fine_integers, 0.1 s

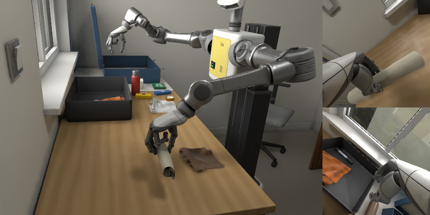R 661 -293 283, 0 -1 -100, 99 10 0, 39, tips 14 23 134, 26 78 135, 7 78 135, -11 43 71. L 595 605 109, 4 1 -100, -100 2 -4, 29, tips 14 -24 135, 26 -68 136, 7 -69 135, -11 -47 60. Base. Camera 794 1342 551, -24 -90 -36, -97 24 5
66090,-29271,28309,21053,23281,-79,3898,1406,2307,13405,2580,7823,13523,676,7828,13500,-1063,4312,7139,59496,60519,10856,-21737,22266,-319,2872,1404,-2352,13497,2629,-6790,13603,697,-6899,13542,-1110,-4686,6005,0,0,0

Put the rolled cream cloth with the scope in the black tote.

66084,-29253,28314,21058,23288,-59,3923,1430,2309,13409,2577,7781,13520,672,7785,13496,-1064,4289,7068,59590,60171,11190,-21745,22280,-328,1393,1784,-5908,12364,2281,-5067,13007,602,-5463,12902,-1087,-4624,6047,0,1,0
